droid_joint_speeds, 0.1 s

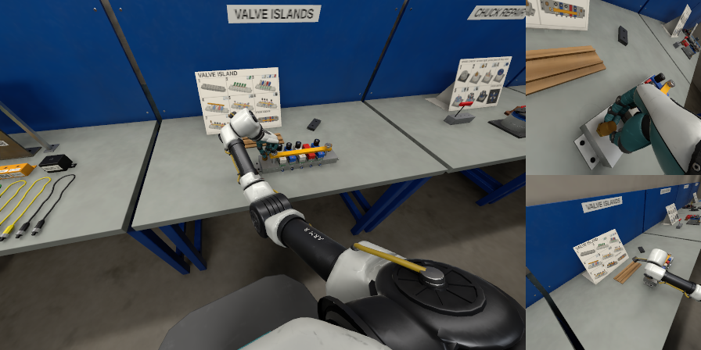R joints 50 -6 60 -40 -96 68, 621 -281 64, -1 0 -100, 29 -96 0, 8, tips 2 32 123, 23 54 123, 8 57 124, -11 42 59, -22 41 52. Torso joints 332. Base. Head -23 46. Camera 91 -35 571, 61 -27 -75, -39 -92 2

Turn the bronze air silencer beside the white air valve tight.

[0.02, -0.02, -0.04, -0.08, -0.07, 0.13, 1.00, 0.011, 0.013, -0.002, 0.005, 0.024, 0.015, -0.001, 0.008, 0.014, 0.000, 0.000, 0.000, 0.000, 0.000, 0.000, 0.000, 0.000, 0.000, 0.00, 0.00, 0.00]
